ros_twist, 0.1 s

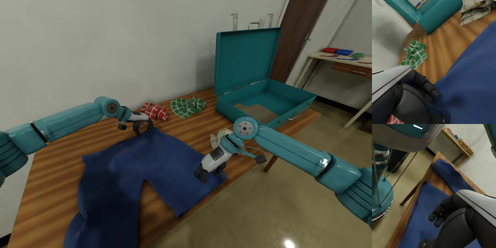R 452 -38 50, 0 0 -100, -49 87 0, 36, tips 15 21 124, 21 73 125, 4 72 125. L 635 288 54, 0 0 -100, -83 56 0, 35, tips 15 -22 124, 21 -72 126, 4 -73 125. Base. Head 9 40. Camera 196 13 509, 76 11 -64, 15 -99 0

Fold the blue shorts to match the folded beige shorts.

right_twist: {linear: {x: -0.003, y: 0.000, z: -0.070}, angular: {x: 0.00, y: 0.00, z: 0.00}}
right_gripper: {position: 0.036}
right_thumb: {thumb_x: 0.000, thumb_y: 0.000, thumb_z: 0.000}
right_index: {index_x: 0.000, index_y: 0.000, index_z: 0.000}
right_middle: {middle_x: 0.000, middle_y: 0.000, middle_z: 0.000}
left_twist: {linear: {x: -0.008, y: 0.007, z: -0.084}, angular: {x: 0.00, y: 0.00, z: 0.00}}
left_gripper: {position: 0.035}
left_thumb: {thumb_x: 0.000, thumb_y: 0.000, thumb_z: 0.000}
left_index: {index_x: 0.000, index_y: 0.000, index_z: 0.000}
left_middle: {middle_x: 0.000, middle_y: 0.000, middle_z: 0.000}
cmd_vel: {linear: {x: 0.000, y: 0.000}, angular: {z: 0.00}}
head: {pan: 0.00, tilt: 0.00}
